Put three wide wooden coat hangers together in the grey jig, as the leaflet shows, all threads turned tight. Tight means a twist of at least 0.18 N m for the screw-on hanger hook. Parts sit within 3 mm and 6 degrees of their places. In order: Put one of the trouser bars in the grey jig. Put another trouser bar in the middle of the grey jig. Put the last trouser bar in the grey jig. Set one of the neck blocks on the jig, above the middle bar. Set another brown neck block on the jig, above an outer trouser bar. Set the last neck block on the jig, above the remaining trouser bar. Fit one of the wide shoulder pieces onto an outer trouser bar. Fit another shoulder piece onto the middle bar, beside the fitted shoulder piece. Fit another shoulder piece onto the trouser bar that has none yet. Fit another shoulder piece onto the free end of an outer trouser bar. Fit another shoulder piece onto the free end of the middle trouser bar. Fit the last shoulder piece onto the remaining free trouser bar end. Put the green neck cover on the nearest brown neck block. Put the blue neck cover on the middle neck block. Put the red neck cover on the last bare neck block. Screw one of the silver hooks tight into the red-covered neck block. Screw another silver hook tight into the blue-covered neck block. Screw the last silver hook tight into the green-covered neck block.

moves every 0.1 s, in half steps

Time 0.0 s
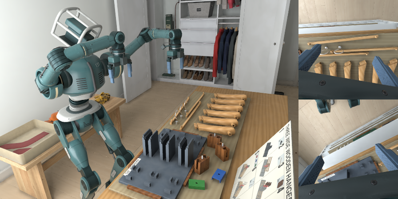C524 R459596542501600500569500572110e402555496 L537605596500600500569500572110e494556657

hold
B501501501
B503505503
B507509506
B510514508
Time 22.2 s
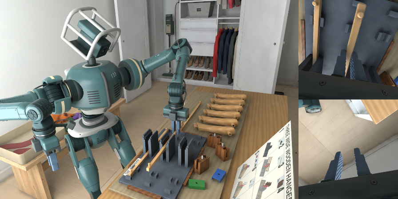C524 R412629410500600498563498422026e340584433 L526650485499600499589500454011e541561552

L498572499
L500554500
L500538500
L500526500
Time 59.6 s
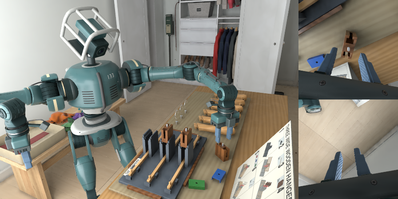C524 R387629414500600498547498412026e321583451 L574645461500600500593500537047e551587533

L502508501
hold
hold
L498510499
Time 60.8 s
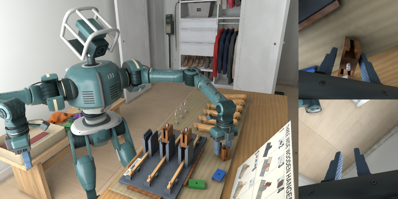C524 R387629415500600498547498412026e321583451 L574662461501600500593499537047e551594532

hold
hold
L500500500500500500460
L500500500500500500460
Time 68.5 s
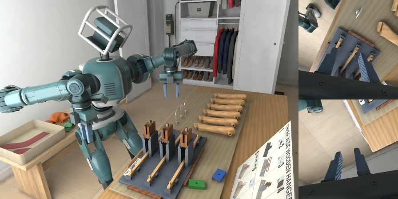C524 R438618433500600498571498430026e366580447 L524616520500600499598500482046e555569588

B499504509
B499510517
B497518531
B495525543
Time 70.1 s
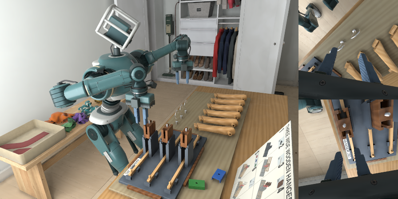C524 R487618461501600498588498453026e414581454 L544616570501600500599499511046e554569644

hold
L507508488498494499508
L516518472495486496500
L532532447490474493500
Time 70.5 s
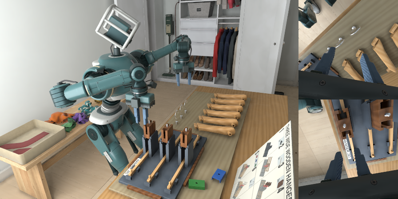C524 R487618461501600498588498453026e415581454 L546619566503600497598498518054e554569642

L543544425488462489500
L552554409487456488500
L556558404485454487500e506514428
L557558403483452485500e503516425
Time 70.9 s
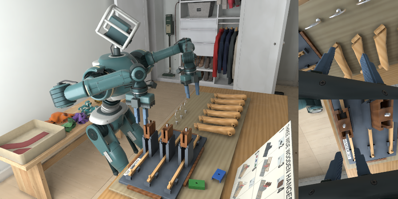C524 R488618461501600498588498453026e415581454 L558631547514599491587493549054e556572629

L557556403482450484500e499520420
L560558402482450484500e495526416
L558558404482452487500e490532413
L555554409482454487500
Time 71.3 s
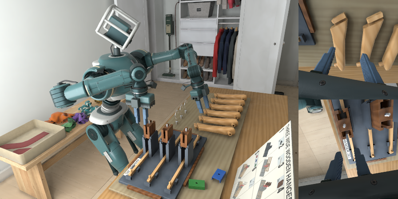C524 R487618461501600498588498453026e415581454 L570643526527595487562493578054e555578611

L549550420485458487500
L533542445490472490500
L516532472494488495500
L507518490497496498500
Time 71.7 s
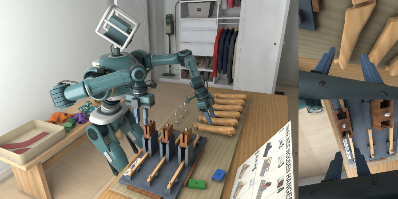C524 R487618461501600498588498453026e415581454 L576651516535593486548495588054e552585598

hold
hold
hold
L504508498498500499500
L508520496
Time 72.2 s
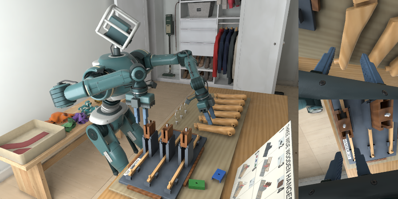C524 R487618461501600498588498453026e415581454 L576652516536592486548495588054e552586597

L512536494
L516546492
L516548492
L515538493e495520486
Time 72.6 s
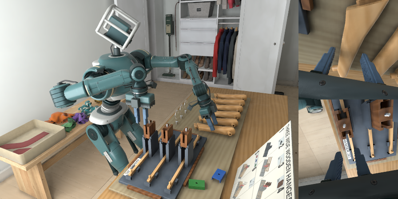C524 R487618461501600498588498453026e415581454 L579661514536592486548495588054e551592595

L511528496e496514492
L508520496e496510495
L504512498
hold
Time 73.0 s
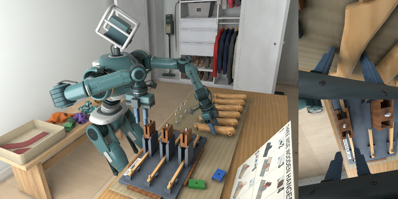C524 R487618461501600499588498453026e415581454 L581666514536592486548495588054e551594593

hold
L500498500498500499460
L500500500500500500460
L502500501500500500460
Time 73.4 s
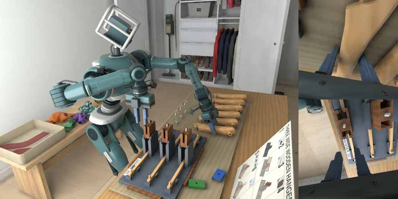C524 R487618461501600498588498453026e415581454 L581666514536592485548495588045e551594593

L500500500500500500460
hold
hold
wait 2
R508488506500500500518 L500484500
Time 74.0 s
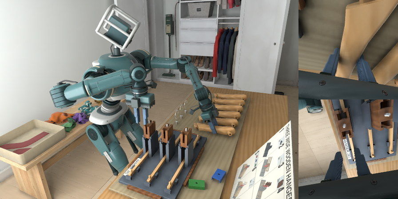C524 R487618461501600498588498453026e415581454 L581666514536592485548495588035e551594593

R519472514503500500500 L498468499501502498500
R535446526504498498500 L494452498508512489500
R548424536504496498500 L485444497518524479500
R556410542506496499500 L477442491528536469500
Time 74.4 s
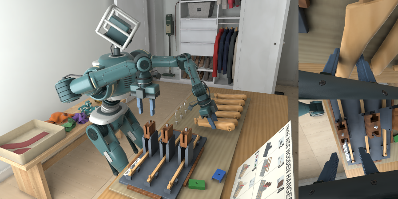C524 R494607466502600501589499455044e423574455 L580657513542590488555486583035e550588593

R561406545506498499500e569436521 L471448489537546460500e469448465
R567408547507498498500e573434529 L468450486540550455500
R569416551507498498500e574442535 L469446485540550455500
R574438555507496498500e576454536 L469446485539552457500
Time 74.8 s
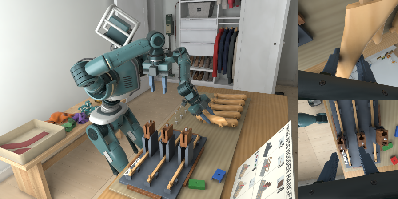C524 R508587477503600506590500456044e439560461 L573645510565575492568446550035e543578585

R577462554507496498500 L469448485539552457500
R570484549505498496500 L469448482539550457500
R564496545505498496500 L467448481539550457500e477472488
R572500553508496496500 L465446479538550456500e485478497
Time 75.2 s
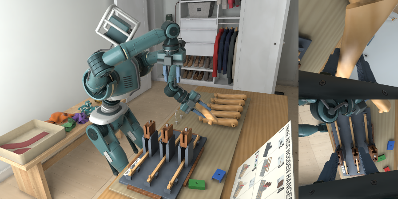C524 R524582488504599510591501458044e453555468 L566634506582555483556417504035e536569582

R589500565508496496500 L464446478538550456500e488480499
R599500571508496496500 L464448478538552456500e489476502
R598502570508496496500 L462448477538552456500e491472508
R585508563507496498500 L459448478538550456500e486464509
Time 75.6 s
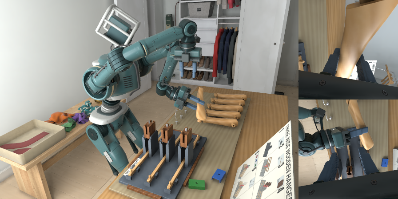C524 R544582502506598517592501461044e472554480 L558623502586534462519409463035e534564582

R568514550504498498500 L459450478538548456500e489464514
R537522530502500497500 L467458481532542464500e499474519
R515528513 L473470485525532473500e500478517
R503520502 L484484491513518485500
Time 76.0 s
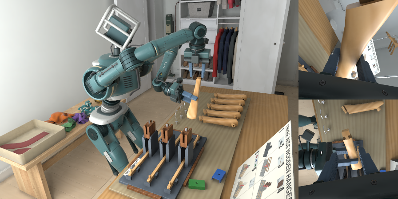C524 R553585510506598519593501462044e480557486 L552614498580523444484419443035e533558585

L495494496
hold
hold
R499514502
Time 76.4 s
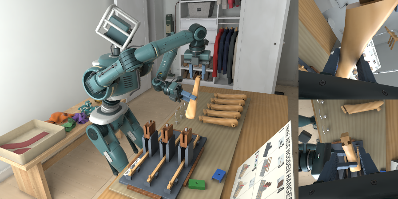C524 R553587510507598519593501462044e480557486 L550613497578522441477422441035e532557586

R501532506503500500500
R504550508
R504560511
R502552511
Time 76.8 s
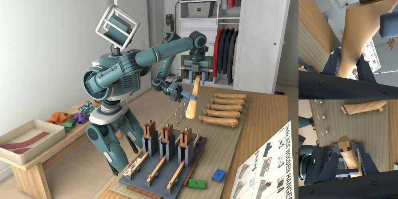C524 R554597512507598520593501462044e480561482 L550613497578522441478422441035e532557586

R501534508
R500516503
hold
hold
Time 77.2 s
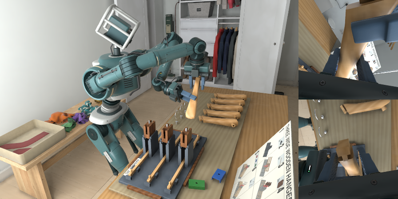C524 R554602513507598520593501462044e480563481 L550613497578522441478422441035e532557586

R500500500500500500460
R500500500500500500460
R500500500500500500460
R500500500500500500465
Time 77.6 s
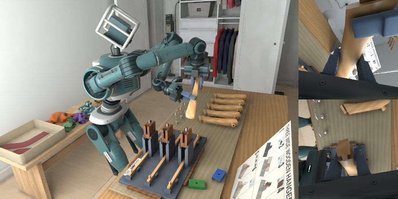C524 R554602512507598520593501462025e480563481 L550613497578522441478422441035e532557586

hold
hold
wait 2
L500500500500500500523
hold
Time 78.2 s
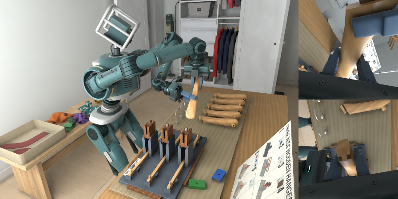C524 R554602513507598520593501462024e480563481 L550613497578522441478422441040e532557586

hold
R500498500
hold
hold
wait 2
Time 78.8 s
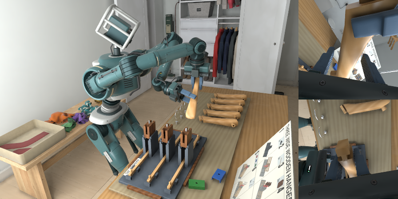C524 R554602513507598521593501462024e480563481 L550613497578522441478422441058e532557586

L487496511
L473492520
L455486534
R498498499 L448486546498496503496
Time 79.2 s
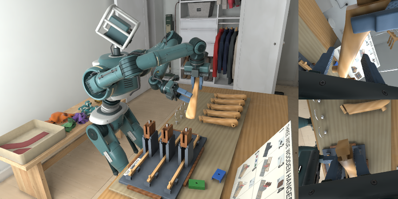C524 R554602513507598521593501462024e480563481 L545611501578522441478422441058e532555587

R496488489 L480504550484478518500e504498505
R491478476497500500500 L523524547471460533500e522526501
R481464449494502501500 L549540541465452541500e538544506
R470456423493502502500 L558546540461450543500e543550512
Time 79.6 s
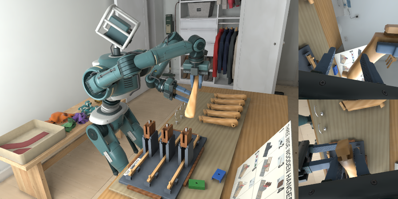C524 R552598507507598519592501462024e477561480 L547615511585530456508411455054e536559588

R461460402492504504500 L560544539461448543500
R458476392490504503500 L559546538462448544500
R457492386490504503500e458496469 L557546537462448544500
R455506385489504504500e460502470 L554546538461448543500
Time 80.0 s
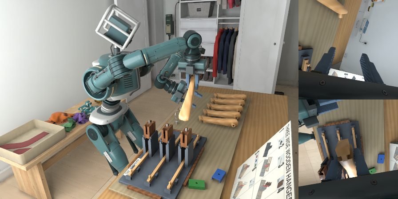C524 R543592484506599513591500459024e469560473 L559625520584549478549413493054e545570593

R456520388489504504500e461510469 L553546536461448543500
R458534392489504504500 L554546535462450544500
R462554400492504504500 L552546534462450544500
R463568408492504504500 L551546532461450543500
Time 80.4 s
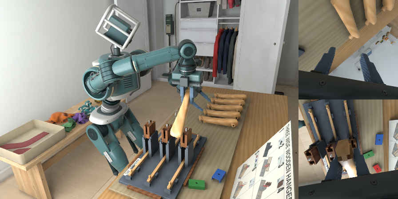C524 R534599461503600506590500456024e461564466 L571635527570571491568437538054e553581603

R466578415492504504500 L551546532461450543500e525542553
R470582423492504501500 L550544530461450543500
R476578438493502502500 L549542528461450543500
R483566455 L547540527464452543500
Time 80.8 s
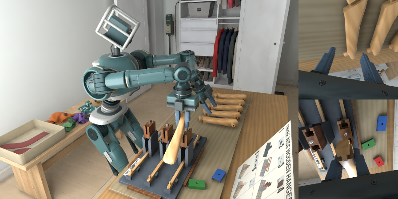C524 R528617444501600501589499454024e455572460 L582645534547588490560476577054e558590614

R492552477497502500500 L533538519473466530500
R498538493e494508495 L517532510487482515500
R497520500 L506518502
L503504500499498502500
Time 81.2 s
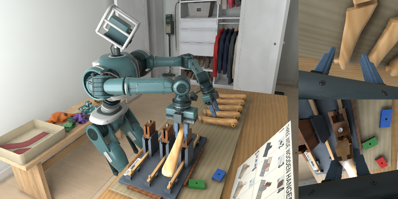C524 R527625441501600500589499454024e453575459 L587651537536592486547495588054e559596619

R500498500
hold
L500502500
R500502503499500502500 L501510498
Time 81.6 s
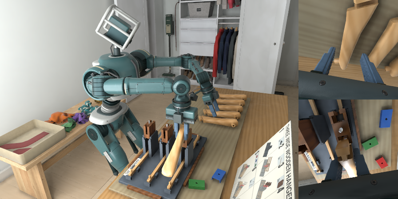C524 R527625441501600500589499454024e453575459 L587652537535592486547495588054e559596619

R502508504 L507520498
R502518504 L514536495
R502526501 L519548491498502499500
R500532500 L518548493
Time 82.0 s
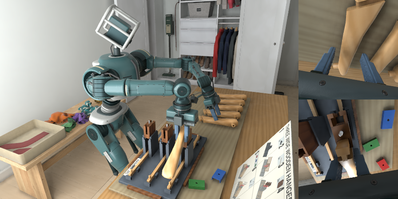C524 R527628442500600500589499454024e454576458 L589657536535592486547495588054e559600618

R500534500 L515538493e497514490
R500530500 L511528496e498504489
R500522500 L507518498e499508492
R500518500 L504510501e500508497
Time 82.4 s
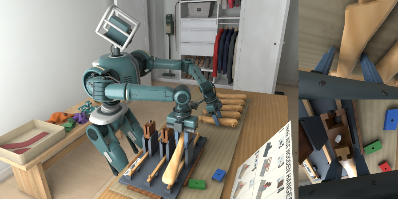C524 R527635442500600499589499454024e454578458 L592665534536592485548496588054e558603616

R500516503
R499512502 L500502500
hold
hold
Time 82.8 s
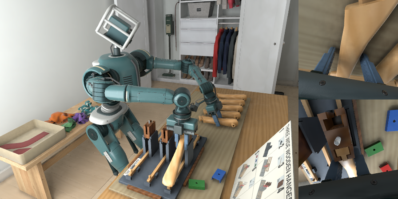C524 R527637442501600500589499454024e453579457 L592666534536592485548496588054e558603616

L500500500500500500460
L500500500500500500460
L500500500500500500460
L500500500500500500460
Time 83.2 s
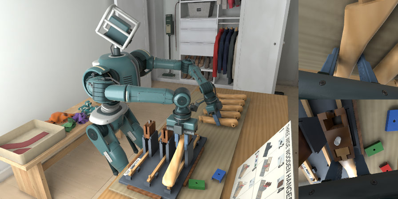C524 R527637442501600500589499454024e453579457 L592666534536592485548496588036e558603616

L500500500502500501464
hold
hold
hold
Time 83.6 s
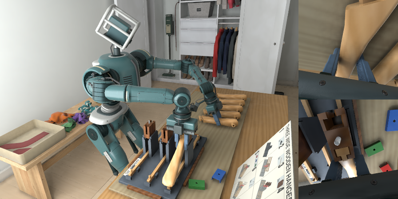C524 R527637442501600500589499454024e453579457 L592666534535592485548495588035e558603616

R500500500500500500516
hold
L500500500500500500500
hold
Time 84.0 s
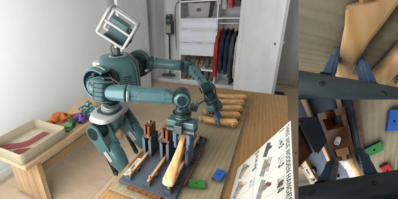C524 R527637442501600500589499454040e453579457 L592666534536592485548495588035e558603616

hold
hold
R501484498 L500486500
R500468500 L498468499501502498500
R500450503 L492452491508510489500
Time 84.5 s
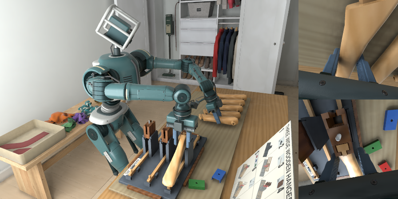C524 R527633442501600500589499454040e453578458 L592662534537592486549494587035e558602616

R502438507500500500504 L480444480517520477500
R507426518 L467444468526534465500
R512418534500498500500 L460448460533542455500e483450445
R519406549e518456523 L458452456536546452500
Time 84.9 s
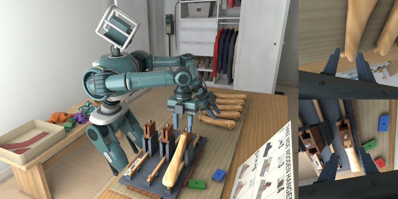C524 R529616447501600500589499455044e455573460 L584650527558581491563462567030e557593608

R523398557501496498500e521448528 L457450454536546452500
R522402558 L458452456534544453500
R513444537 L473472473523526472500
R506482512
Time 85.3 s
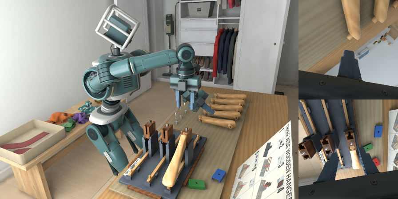C524 R532600457502600500590498456044e459564466 L577642520575565489563434541000e551585596

L501502498500502500500
hold
hold
R500500500 L505506514491490513540
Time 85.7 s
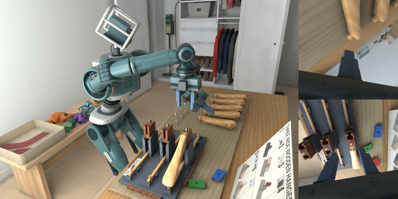C524 R532600457502600500590499456044e460564466 L578642520574566488564435541000e551585597

L511512528483480527540
L516518542475472541540
L517520547469468549540
L519522551465464554536
